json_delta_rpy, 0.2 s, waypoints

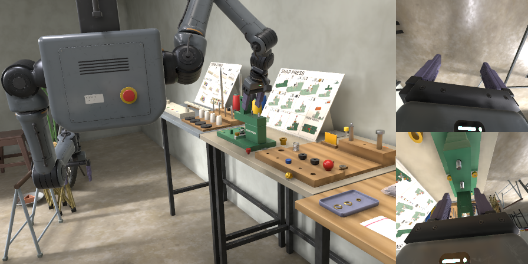R 271 -536 968, 41 10 -91, -29 96 -2, 55. L 469 220 672, 0 0 -100, 0 100 0, 94. Base. Camera -1126 -71 1268, 95 -16 -26, -19 -98 -7

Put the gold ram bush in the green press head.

{"right": {"position": {"x": -4.2, "y": -11.4, "z": 9.2}, "rotation": {"roll": -2.8, "pitch": 1.6, "yaw": 7.5}, "grip": 0.49}, "left": {"position": {"x": 0.0, "y": 0.0, "z": 0.9}}, "base": {"forward": -0.1, "left": 0.0, "turn_left": 0.0}}
